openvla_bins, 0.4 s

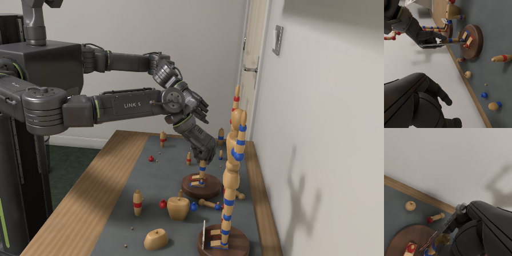R 34 92 908, -1 85 52, 94 18 -29, 7, tips 13 25 104, 13 51 106, 6 38 52, -9 36 47, -18 35 43. L 43 -30 1091, 68 59 44, -24 -38 89, 13, tips 13 -22 104, 13 -58 106, 5 -37 63, -8 -34 55, -18 -33 50. Base. Camera 538, 6 -92 -38

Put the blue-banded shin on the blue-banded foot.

128 128 128 129 128 127 0 128 128 128 128 128 128 128 128 128 128 128 128 128 128 128 128 128 128 128 128 128 42 128 128 128 128 128 128 128 128 128 128 128 128 128 128 128 128 128 128
